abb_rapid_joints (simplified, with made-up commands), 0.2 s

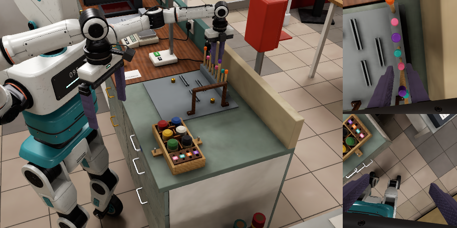R joints 152 25 -123 82 -37 100 -135, 411 -158 422, 0 0 -100, 0 -100 0, 128. L joints 95 68 -84 46 85 -99 -65, 453 648 161, 0 -1 -100, 69 73 -1, 27. Torso joints 400. Base. Camera 905 -733 1024, -35 68 -64, 89 45 -1
T_ROB_R: MoveAbsJ [152.2,25.0,-122.9,82.2,-37.1,99.6,-135.0], v10, fine, tool0;
T_ROB_R: g_MoveTo 128.0;
T_ROB_L: MoveAbsJ [94.7,67.7,-84.5,46.2,84.7,-98.7,-65.1], v10, fine, tool0;
T_ROB_L: g_MoveTo 26.5;
Set_torso [400.3];
Set_base [0.0,0.0,0.0];

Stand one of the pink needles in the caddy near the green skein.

T_ROB_L: MoveAbsJ [94.6,67.5,-84.5,46.2,84.4,-98.1,-64.9], v20, fine, tool0;
